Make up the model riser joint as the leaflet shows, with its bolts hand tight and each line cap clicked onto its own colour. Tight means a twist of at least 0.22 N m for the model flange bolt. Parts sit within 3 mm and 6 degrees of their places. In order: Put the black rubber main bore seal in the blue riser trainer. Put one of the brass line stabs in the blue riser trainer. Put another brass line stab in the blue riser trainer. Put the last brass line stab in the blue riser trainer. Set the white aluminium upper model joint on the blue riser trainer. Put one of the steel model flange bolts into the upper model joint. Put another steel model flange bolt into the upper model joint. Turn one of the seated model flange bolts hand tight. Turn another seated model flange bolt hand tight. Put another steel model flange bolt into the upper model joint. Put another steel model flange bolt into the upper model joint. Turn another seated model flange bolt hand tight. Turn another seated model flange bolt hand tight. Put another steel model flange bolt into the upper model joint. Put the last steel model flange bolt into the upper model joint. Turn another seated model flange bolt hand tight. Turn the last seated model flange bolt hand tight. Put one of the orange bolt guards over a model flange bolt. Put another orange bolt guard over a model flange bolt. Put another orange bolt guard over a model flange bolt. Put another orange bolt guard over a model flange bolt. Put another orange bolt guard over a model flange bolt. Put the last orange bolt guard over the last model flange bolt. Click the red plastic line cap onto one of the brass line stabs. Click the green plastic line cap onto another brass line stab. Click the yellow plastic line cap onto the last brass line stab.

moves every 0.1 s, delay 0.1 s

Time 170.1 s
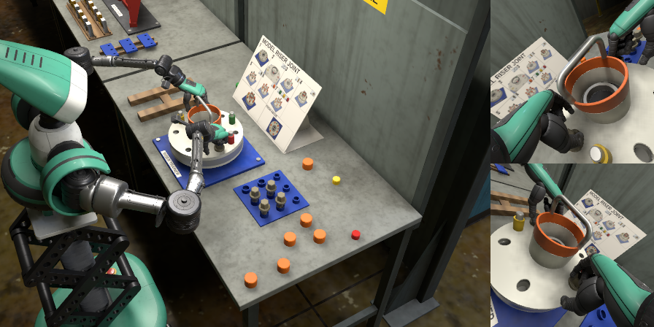C544 R471817596493599512551493586026t516519625i517575626m507544574r490540566l479539560e458774485 L456815645506599487400507502025t518481624i515425625m507457574r490460566l478461560e344775668

R512500481i498496499 L514500517t493498500
R510501479i497491499 L519500512t491493500
R518501492i497482499 L501499509t493486499
R522500508i497474499 L477498504t499486499
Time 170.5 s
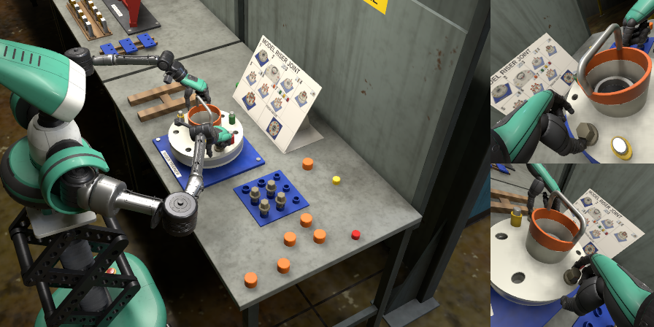C544 R474817592493599512551493586035t516519625i518593625m507544574r490540566l479539560e457774480 L458816653506599487400507502034t513491625i515425625m507457574r490460566l478461560e347775667

R501498525i500480498 L470498486t501495499
R477497532i500498500e505499527 L480499467t502501500
R468499514i500505501e502497508 L504501468
R474500490i501504501 L523500482t502503501
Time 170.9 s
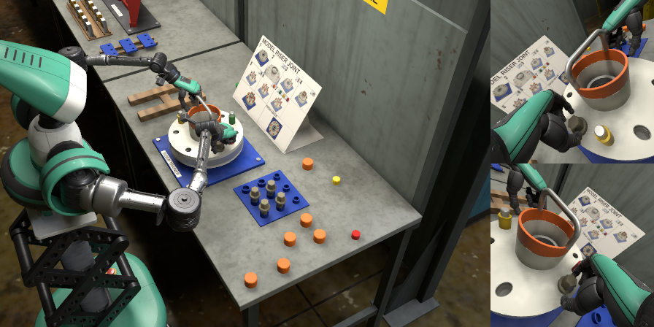C544 R476817599493599512552493585023t515519625i514570625m507544574r490540566l479539560e458774488 L450815647507599488400508502022t513478624i515425625m507457574r490460566l478461560e339774668

R495501484 L518499500
R512500491 L502499514
R516500493 L497500521e495497501
R516500488i498501500 L503500521e501496500
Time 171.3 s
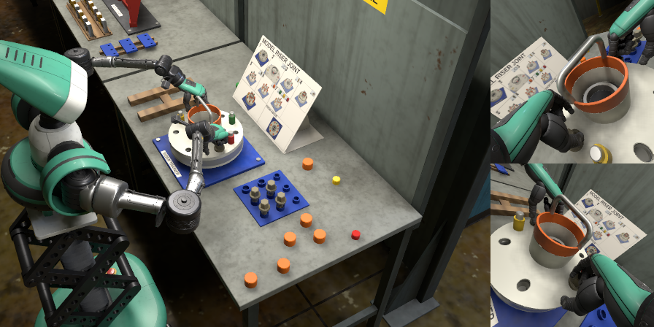C544 R471817596493599512551493586025t516519625i517574626m507544574r490540566l479539560e458774485 L456815645506599487400507502025t518481625i515425625m507457574r490460566l478461560e344776668

R512500481i497497499 L514500517t492498499
R511501478 L519500512
R518501491i496483499 L501500509t492486499
R523500509i497475499 L477499504t498486499
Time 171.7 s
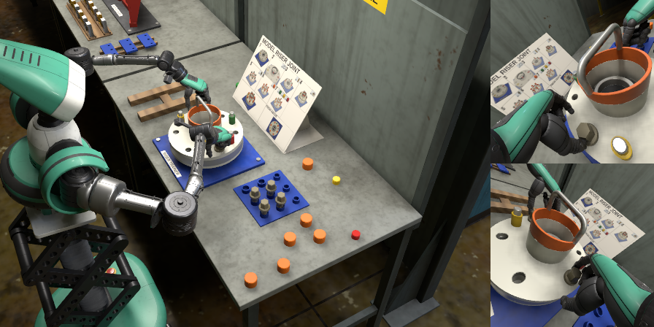C544 R474817592493599512550493586035t516519625i517594625m507544574r490540566l479539560e457774480 L458816653506599487400507502034t513490625i515425625m507457574r490460566l478461560e347775667

R501498526i500480498 L470498486t501496500
R477497532i501498500 L480498467t503501500
R468499513i500504501 L504501468
R474501490i501504501e499497487 L523501482t502502500
